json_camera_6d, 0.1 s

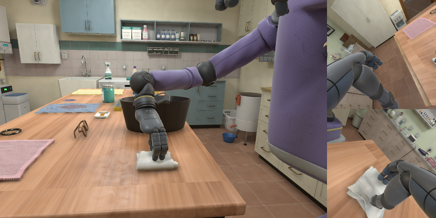R -22 114 557, -2 97 23, 31 22 -92, 40, tips 17 12 106, 26 68 107, 7 68 107. L 128 -146 279, -1 97 23, 92 -8 39, 83, tips 17 11 104, 26 -92 107, 7 -92 107. Camera 274, 2 -97 -23
{"right": {"position": [-0.022, 0.114, 0.557], "rotation": [0.949, -0.048, 0.311, 0.314, 0.223, -0.923], "gripper": 0.040, "thumb": [0.017, 0.012, 0.106], "index": [0.026, 0.068, 0.107], "middle": [0.007, 0.068, 0.107]}, "left": {"position": [0.128, -0.146, 0.279], "rotation": [-0.396, -0.216, 0.892, 0.918, -0.079, 0.389], "gripper": 0.083, "thumb": [0.017, 0.011, 0.104], "index": [0.026, -0.092, 0.107], "middle": [0.007, -0.092, 0.107]}}

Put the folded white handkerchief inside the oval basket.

{"right": {"position": [-0.021, 0.117, 0.558], "rotation": [0.949, -0.048, 0.311, 0.314, 0.223, -0.923], "gripper": 0.040, "thumb": [0.017, 0.012, 0.106], "index": [0.026, 0.068, 0.107], "middle": [0.007, 0.068, 0.107]}, "left": {"position": [0.128, -0.146, 0.279], "rotation": [-0.396, -0.217, 0.892, 0.918, -0.077, 0.389], "gripper": 0.083, "thumb": [0.017, 0.011, 0.104], "index": [0.026, -0.092, 0.107], "middle": [0.007, -0.092, 0.107]}}
